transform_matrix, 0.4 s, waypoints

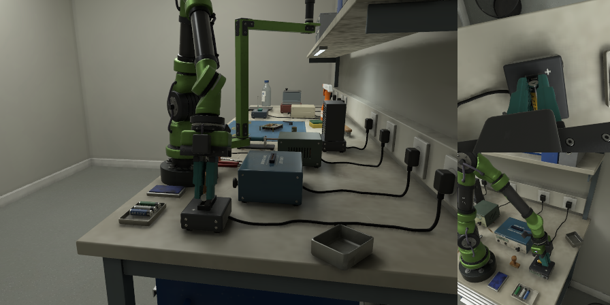R 302 -118 73, 18 -18 -97, -71 -71 0, 13. Camera 851 -421 312, -81 53 -24, 55 83 -1
matrix: 0.683 -0.707 0.182 0.302 -0.683 -0.707 -0.182 -0.118 0.257 0.000 -0.966 0.073; gripper: 0.013

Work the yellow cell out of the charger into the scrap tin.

matrix: 0.588 -0.773 0.238 0.339 -0.768 -0.626 -0.136 -0.099 0.254 -0.103 -0.962 0.108; gripper: 0.009
